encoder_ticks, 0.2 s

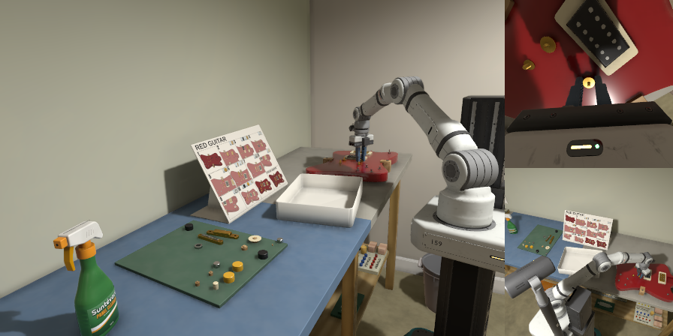R joints 130 52 63 0 65 168, -379 -533 62, 0 0 -100, -88 47 0, 20. Torso joints 513. Base. Camera 1204 180 501, -71 -65 -26, -66 75 -5
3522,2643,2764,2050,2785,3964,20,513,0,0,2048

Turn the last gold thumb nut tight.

3523,2644,2764,2050,2784,3963,30,513,0,0,2048
